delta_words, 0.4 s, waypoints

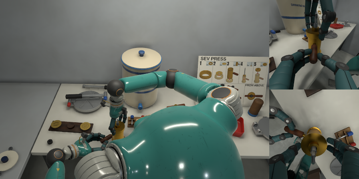R -69 788 677, 1 100 -1, 41 1 91, 68, tips 0 -43 145, 12 42 147, -12 41 147. L -135 828 621, 70 35 62, 66 1 -75, 12, tips 0 15 144, 12 -14 145, -12 -13 146. Base. Camera 906, 1 64 77, 100 -1 0

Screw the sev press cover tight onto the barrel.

R up 1 ccw 46 tipleft 1 open 8t500496500i500504500m500504500 L right 0 close 12t500488495i500508497m500511495 B500500500
